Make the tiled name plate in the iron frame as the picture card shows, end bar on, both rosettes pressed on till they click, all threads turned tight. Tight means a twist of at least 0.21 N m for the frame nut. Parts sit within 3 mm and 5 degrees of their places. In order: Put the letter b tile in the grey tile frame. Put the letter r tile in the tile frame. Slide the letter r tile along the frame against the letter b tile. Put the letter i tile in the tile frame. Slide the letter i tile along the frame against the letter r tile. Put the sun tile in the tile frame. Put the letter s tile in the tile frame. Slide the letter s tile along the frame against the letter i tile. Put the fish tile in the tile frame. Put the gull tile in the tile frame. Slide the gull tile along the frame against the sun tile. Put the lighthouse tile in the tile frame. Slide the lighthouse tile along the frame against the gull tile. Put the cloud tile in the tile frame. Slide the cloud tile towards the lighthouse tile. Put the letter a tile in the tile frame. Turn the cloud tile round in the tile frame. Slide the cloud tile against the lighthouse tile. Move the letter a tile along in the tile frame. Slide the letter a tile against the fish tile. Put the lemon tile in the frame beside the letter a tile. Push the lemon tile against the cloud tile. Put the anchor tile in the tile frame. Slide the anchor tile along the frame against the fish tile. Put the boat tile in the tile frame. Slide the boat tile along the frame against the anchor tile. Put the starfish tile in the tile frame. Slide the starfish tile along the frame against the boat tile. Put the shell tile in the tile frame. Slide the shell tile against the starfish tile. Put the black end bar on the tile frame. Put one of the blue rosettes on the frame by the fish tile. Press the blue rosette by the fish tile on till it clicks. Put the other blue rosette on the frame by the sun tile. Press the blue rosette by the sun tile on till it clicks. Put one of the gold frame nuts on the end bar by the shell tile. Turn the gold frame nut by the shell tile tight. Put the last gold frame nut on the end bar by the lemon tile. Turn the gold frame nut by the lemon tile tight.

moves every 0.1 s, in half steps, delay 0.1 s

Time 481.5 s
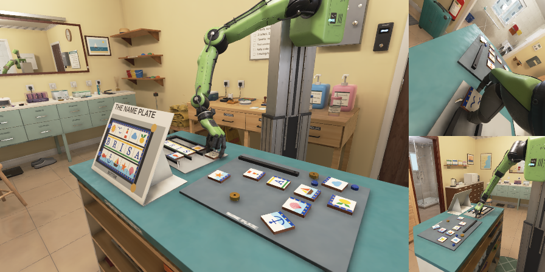C519 R508588449485598486567500426036t514513624i515582625m507545563r490543555e515479501

Rt500495500m500499505r500498505
Rm500498507r500499505
R497510497501500502500m500498507r500499505
R499508496505502505500m500500506r500499506
R500504494510502508500
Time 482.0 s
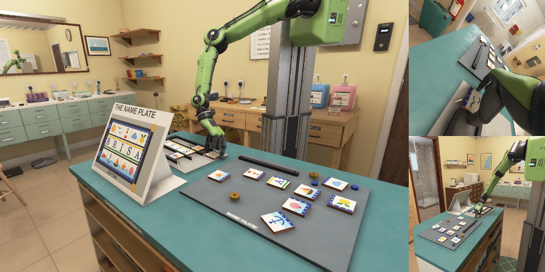C519 R508588449484598486567500426042t514508625i515586625m507543569r490542560e515479501

R500502494514502513500m500500503r500499504
R499502496515502517500
R498504501512502515500
R495504503509500510500
R488506508505500505500
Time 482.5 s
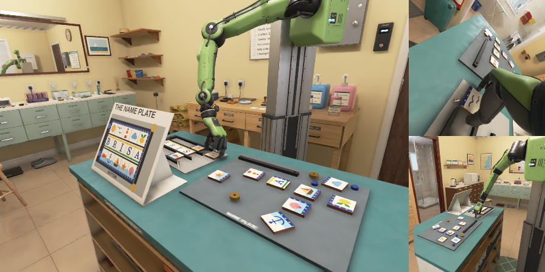C519 R508587449473596497564515425042t515507624i515586625m507543574r490540566e512472497

R486508510
R487508512502500501500
R490508509502498499500
R493510504
hold
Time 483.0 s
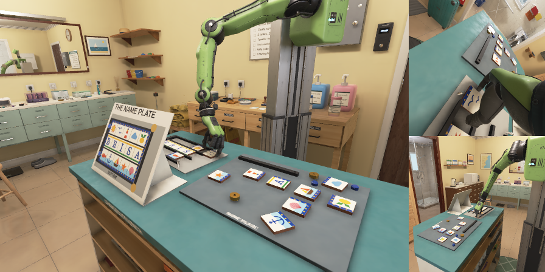C519 R505586453471596500564519426042t515507624i515586625m507543574r490540566e512470497

hold
R499508496
hold
hold
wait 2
R488510508
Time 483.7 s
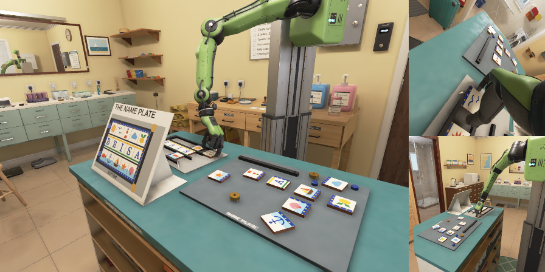C519 R505586453472596500565519426042t515507624i515586625m507543574r490540566e512470497

R475510521501500498500
R460510538501498498500
R451510550
R447510556500498500500
R448508553
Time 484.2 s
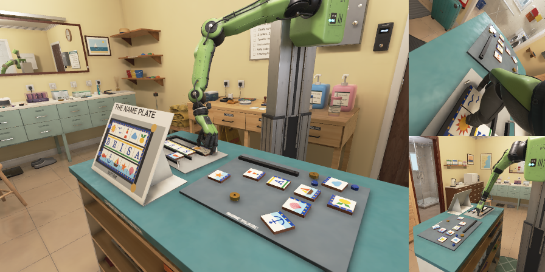C519 R499586458473596500566519427042t515507624i515586625m507543574r490540566e512471500

R460506542498500499500
R472502526499500496500
R482488511497498488500
R488474501494496479500
R492470494496496476500
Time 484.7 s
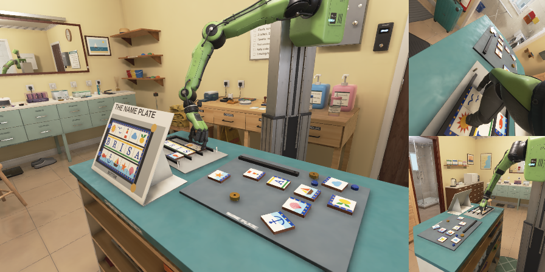C519 R489584470477597499567515428042t515507624i515586625m507543574r490540566e513473503

R497476482497498482500
R503494451501508489500
R511508416503522497500
R520514381504532501500
R527510364504540501500
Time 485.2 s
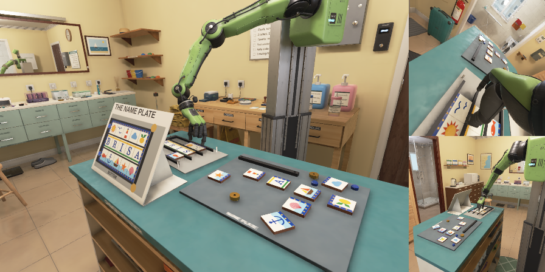C519 R491579461490599498565505424042t515507624i515586625m507543574r490540566e512472498

R534506364504550501500
R537504378502556501500
R540506404502560499500
R541506429499564496500
R539508452499568496500
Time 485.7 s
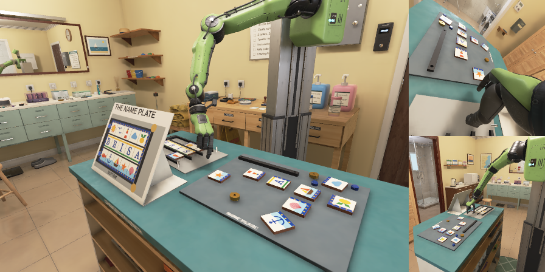C519 R500578430491599506526509404042t515507624i515586625m507543574r490540566e511469486

R536508472497568497500
R533510491497568495500
R529510509495568495500
R527510524495568497500
R524506535495566497500
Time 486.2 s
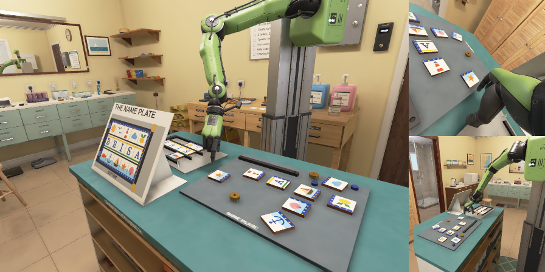C519 R509579425500600507466507406042t515507624i515586625m507543574r490540566e511470486

R523500539493564498500
R520496536492558500500
R516494527492546502500
R509494518494530502500
R503498510498514501500
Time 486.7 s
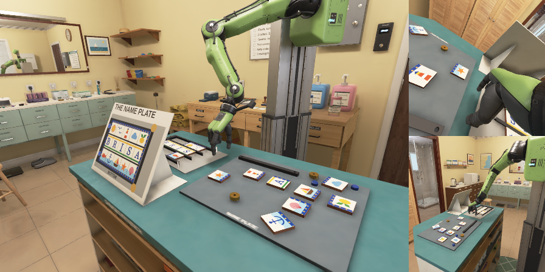C519 R515578434503600499423502436042t515507624i515586625m507543574r490540566e512473492

hold
hold
hold
R502504501500500500500
B500500501
B500500510
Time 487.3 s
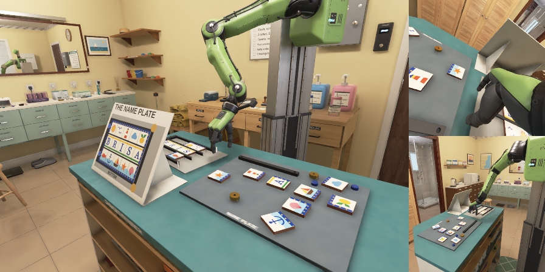C519 R515577435503600498419501441042t515507624i515586625m507543574r490540566e512473492

B500500527
B500500546
R503504497 B500500559
B500500563
B500500559
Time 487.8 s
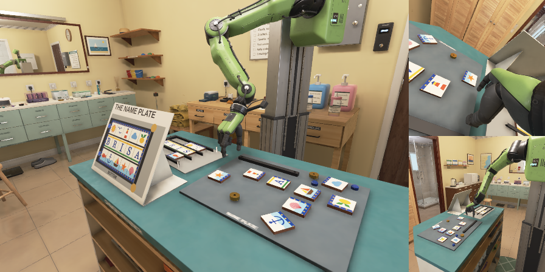C519 R526577423503600498427501432042t514507624i515586625m507543574r490540566e516473480

R500504502 B500500547
B500500528
R498504502
R496504502
hold
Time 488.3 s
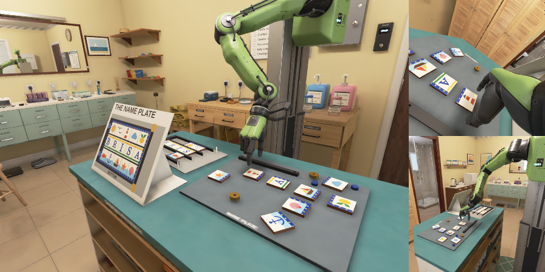C519 R541577410503600499437501423042t514507624i515586625m507543574r490540566e523473465

hold
hold
hold
hold
hold
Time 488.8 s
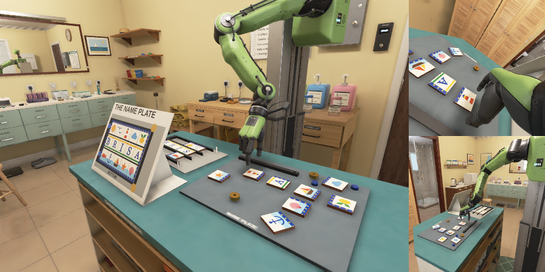C519 R540577410503600499436501423042t514507624i515586625m507543574r490540566e523473465

hold
hold
hold
R498516486498500500500
R494530472496500498500
R496538470496500498500
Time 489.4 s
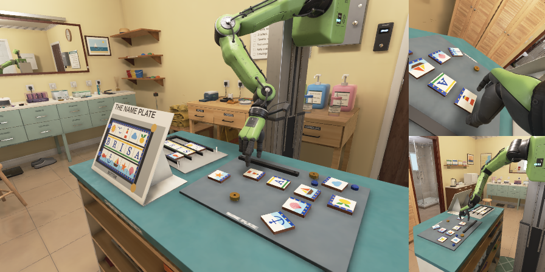C519 R540579408503600498436500423042t514507624i515586625m507543574r490540566e523474466

R500536476
R502534484
R502530494500500502500
R502524500502500504500
R502518500
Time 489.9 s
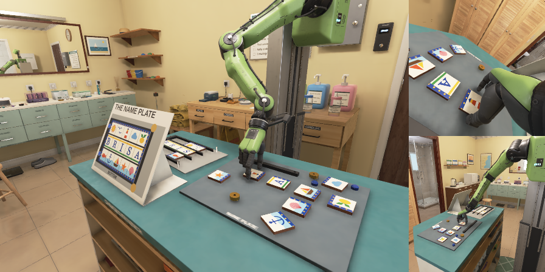C519 R539587404503600497437500423042t514507624i515586625m507543574r490540566e528487471

R502512502
hold
R500506502t501501500
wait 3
Rt500507500i500491500
Rt500511500i500489500
Rt500511500
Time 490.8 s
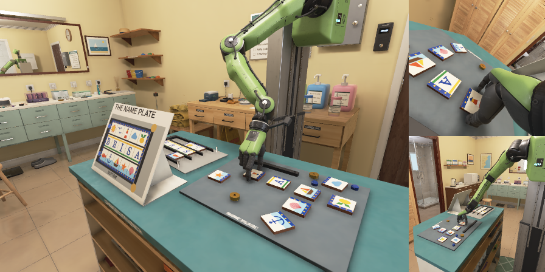C519 R539588404502600498437500423041t515509624i515585625m507543574r490540566e530490472

Rt500503500i500497500
Rt501506499i501493499m500500497r500500497
Ri501492499
Rt500508499i501490499m500500497r500500497
Rt500509499m500500497r500500497
Rm500500497
